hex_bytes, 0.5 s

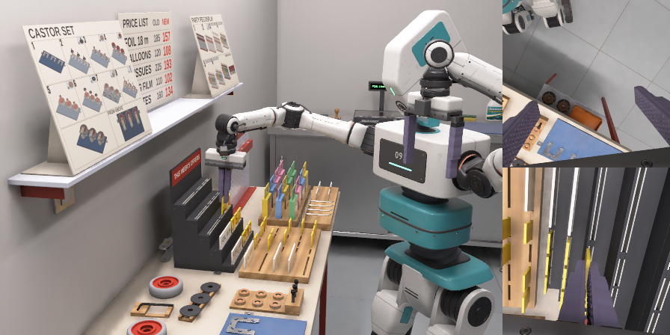R -97 622 1802, -6 100 5, -97 -7 21, 4. L 415 364 1281, 0 100 0, 45 0 -89, 128. Base. Camera 807, 0 27 96, 100 1 0

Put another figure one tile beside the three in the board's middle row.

7EC84E8627FA7F6801FFF800800800800800800000800800800
